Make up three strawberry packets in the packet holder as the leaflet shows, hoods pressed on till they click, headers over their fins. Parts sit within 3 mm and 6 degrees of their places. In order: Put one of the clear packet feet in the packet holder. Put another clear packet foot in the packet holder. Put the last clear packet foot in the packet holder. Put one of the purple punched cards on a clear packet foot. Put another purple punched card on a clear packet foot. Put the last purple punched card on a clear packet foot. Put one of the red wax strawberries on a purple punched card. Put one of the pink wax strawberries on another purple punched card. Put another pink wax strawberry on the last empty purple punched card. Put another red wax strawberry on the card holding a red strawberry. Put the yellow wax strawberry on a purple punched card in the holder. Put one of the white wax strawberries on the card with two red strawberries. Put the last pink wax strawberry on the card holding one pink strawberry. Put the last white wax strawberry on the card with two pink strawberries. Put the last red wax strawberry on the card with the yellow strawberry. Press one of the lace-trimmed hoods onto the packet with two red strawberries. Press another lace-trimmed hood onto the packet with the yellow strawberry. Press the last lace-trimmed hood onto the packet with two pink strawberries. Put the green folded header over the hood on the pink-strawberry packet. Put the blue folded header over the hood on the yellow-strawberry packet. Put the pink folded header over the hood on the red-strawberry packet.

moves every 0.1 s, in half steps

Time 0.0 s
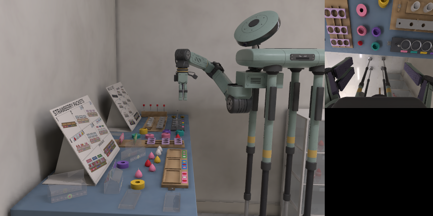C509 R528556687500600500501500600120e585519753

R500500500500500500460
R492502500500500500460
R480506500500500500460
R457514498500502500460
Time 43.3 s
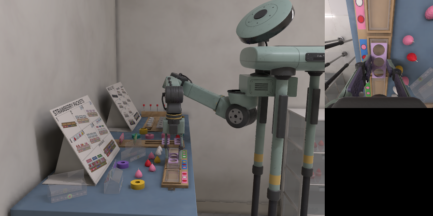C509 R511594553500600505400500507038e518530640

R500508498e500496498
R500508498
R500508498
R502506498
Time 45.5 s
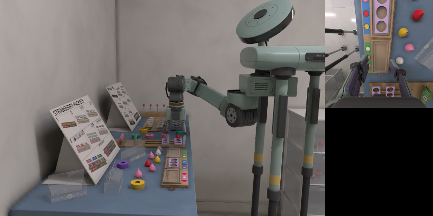C509 R515587586500600502400500506054e548537669

R512498602500498500500e610520551
R512500602500498498500e618504540
R513498606500498498500e619512533
R512498602500498500500e614500518
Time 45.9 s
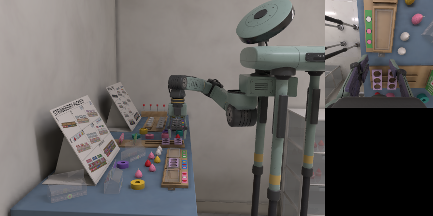C509 R518587609500600501400500505054e573542678

R512500600500498500500e606498510
R511502594e590498502
R509510576500500500500e575492497
R507516556500500500500e552496496
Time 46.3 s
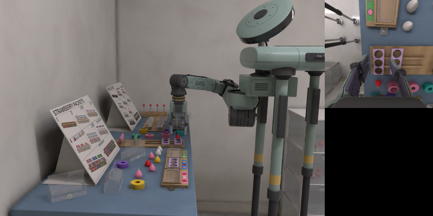C509 R520588629500600500400500504054e593541679

R505516534
R501514516
R499510506
hold
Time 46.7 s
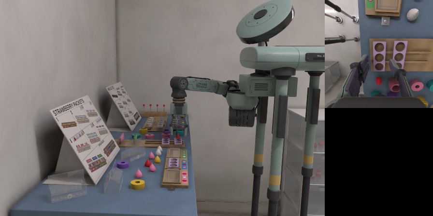C509 R521591634500600500400500504054e598543679

hold
hold
R498510498
R498522498
